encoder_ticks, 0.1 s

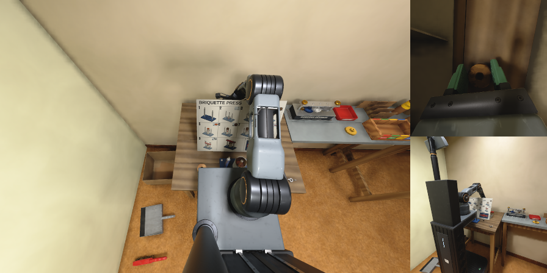R joints 4 65 76 39 57 47, 576 60 856, -12 53 -84, 98 21 0, 46. Torso joints 584. Base. Head 0 62. Camera 4 166 1593, 47 0 -88, 0 -100 0
2096,2783,2911,2488,2697,2581,46,584,0,0,2048,2048,2752

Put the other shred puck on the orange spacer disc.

2098,2731,2952,2487,2703,2593,36,584,0,0,2048,2047,2751
